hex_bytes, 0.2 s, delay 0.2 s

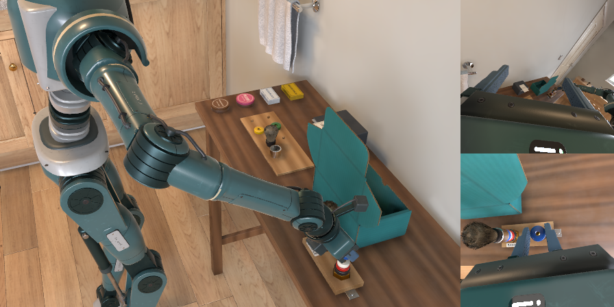R 239 867 756, 50 82 28, 46 1 -89, 30. L -106 442 1476, 89 7 -46, -43 -23 -87, 110. Base. Camera 962, 0 63 78, 100 1 0

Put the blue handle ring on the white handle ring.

7FD7F280D800800800FFF800800800800800800000800800800
